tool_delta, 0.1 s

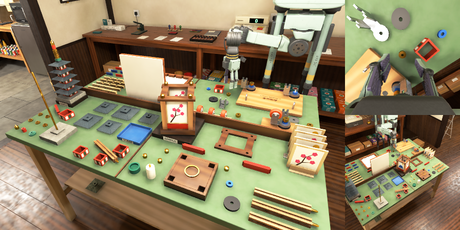R 295 560 1124, 1 100 0, -35 0 94, 62. Base. Camera 642, -3 56 83, 100 5 0

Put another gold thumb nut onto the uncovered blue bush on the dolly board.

R500500510500500501474 B500500500
